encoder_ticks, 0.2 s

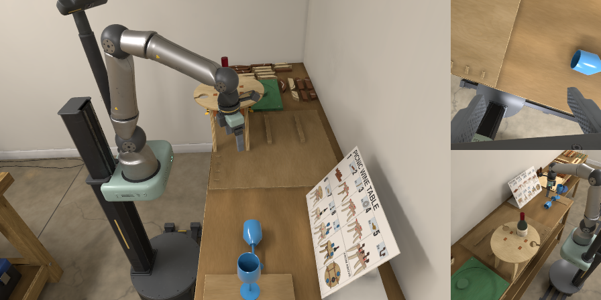R joints -9 5 -27 107 7 67 136, 452 -104 333, 5 6 -100, 41 -91 -3, 92. Torso joints 577. Base. Camera 501 -914 929, -8 78 -62, 100 4 -8
1948,2104,1743,3267,2129,2806,3591,92,577,0,0,2048

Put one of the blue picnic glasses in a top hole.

1999,2155,1711,3246,2155,2790,3554,92,577,0,0,2048
